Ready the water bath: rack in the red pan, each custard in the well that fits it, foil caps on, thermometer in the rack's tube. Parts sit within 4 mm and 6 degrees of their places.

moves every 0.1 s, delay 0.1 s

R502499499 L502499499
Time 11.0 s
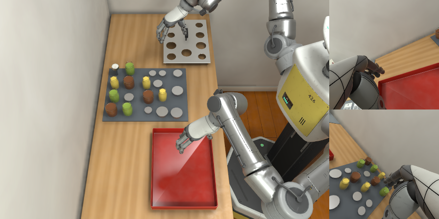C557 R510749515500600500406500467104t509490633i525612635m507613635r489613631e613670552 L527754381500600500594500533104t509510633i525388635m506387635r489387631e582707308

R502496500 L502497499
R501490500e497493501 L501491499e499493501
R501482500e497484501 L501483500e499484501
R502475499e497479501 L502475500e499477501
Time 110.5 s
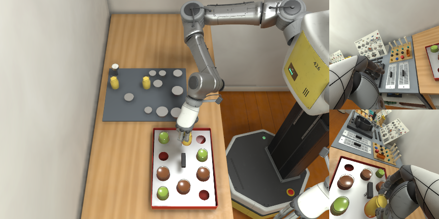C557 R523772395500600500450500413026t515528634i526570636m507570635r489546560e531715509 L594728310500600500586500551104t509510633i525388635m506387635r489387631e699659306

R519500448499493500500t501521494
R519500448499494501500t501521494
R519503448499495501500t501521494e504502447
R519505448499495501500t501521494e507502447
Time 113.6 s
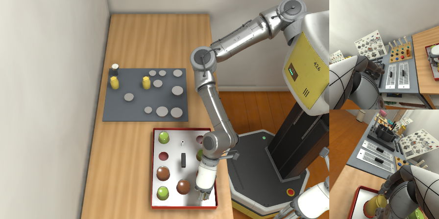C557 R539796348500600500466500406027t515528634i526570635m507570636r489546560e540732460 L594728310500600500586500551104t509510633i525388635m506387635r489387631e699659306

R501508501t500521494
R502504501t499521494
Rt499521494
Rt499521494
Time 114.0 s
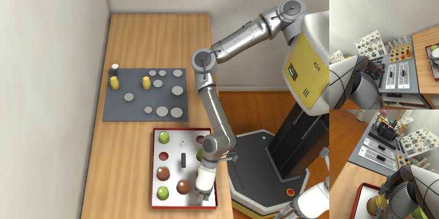C557 R539800348500600500466500406026t515528634i526570635m507570636r489546560e541734459 L594728310500600500586500551104t509510633i525388635m506387635r489387631e699659306

Rt499521494
Rt499521494
Rt499511497i499494498m500495498
Rt500501500i500499500m500499500
Rt500499500i500501500m500501500
hold
R500499501i500501500m500501500
Rt500499500i500501500m500501500
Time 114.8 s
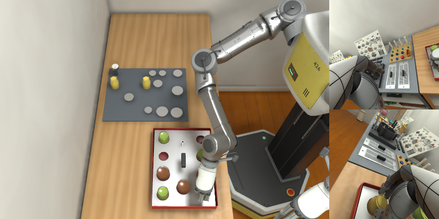C557 R539800348500600500466500406030t514525634i526571635m507572636r489546560e541734460 L594728310500600500586500551104t509510633i525388635m506387635r489387631e699659306

Rt499496500i500506500m500506500
Rt499492500i500510500m500511500r500498505
R501494502t498490500i500512500m500512500r500499506
R501485502t499494500m500507500r500499506
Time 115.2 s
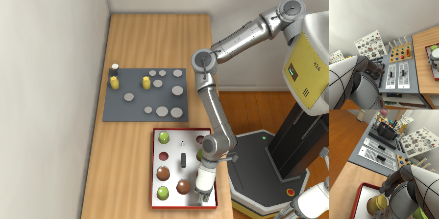C557 R539800348500600500466500406044t514520634i526579636m507580636r489545563e541734459 L594728310500600500586500551104t509510633i525388635m506387635r489387631e699659306

R498477508500501500500t500499500r500499506
R493475519m500500499
R487478533500502500500r500499503
R482484545500503500500e485488540
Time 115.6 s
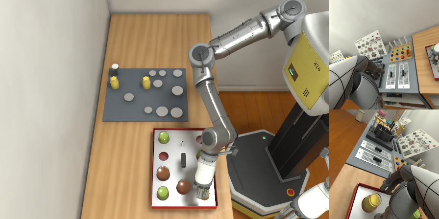C557 R538793351500600500465500406053t513516634i526585636m507585636r490544570e538730463 L594729309500600500586500551104t509510633i525388635m506387635r489387631e699659306

R479488551500504499500e486488546
R478491553500505499500
R478494553501505500500
R478495553501505500500
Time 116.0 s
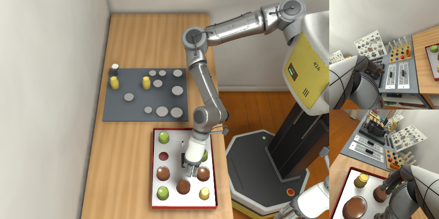C557 R530788370500600499460499408052t513517634i526585636m507585635r490543571e532726482 L593728310500600500586500551104t509510633i525388635m506387635r489387631e699659306

R478496554501505499500
R478497554501506499500e501492548
R478498554501506500500e503490547
R479498554500506500500e505489545
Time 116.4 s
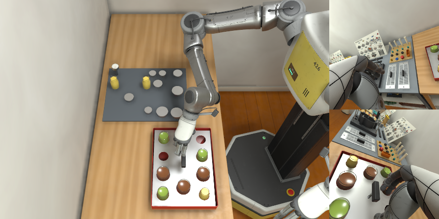C557 R520786392500600500453500412052t513517634i526585636m507585635r490543571e532724503 L594728310500600500586500551104t509510633i525388635m506387635r489387631e699659306

R479499553500506500500
R478499553500506500500
R478499553501506499500
R478499554501507499500
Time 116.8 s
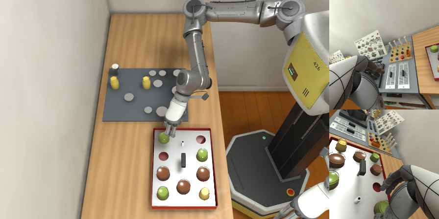C557 R511786413499600499446499416052t513517634i526585636m507585635r489543571e535720522 L594728310500600500586500551104t509510633i525388635m506387635r489387631e699659306

R478500553500507500500
R478500554500506500500e515486535
R478500553500506500500e515484532
R478499553500507500500
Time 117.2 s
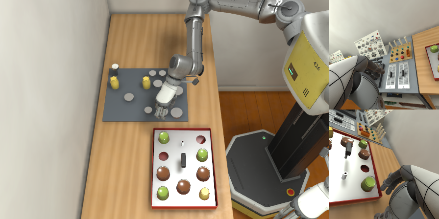C557 R501786438500600500437500422052t513517634i526585636m507585635r490543571e541716539 L594728310500600500586500551104t509510633i525388635m506387635r489387631e699659306

R478501553500506500500
R478501554501506500500
R478502553501506500500
R478502553500505500500
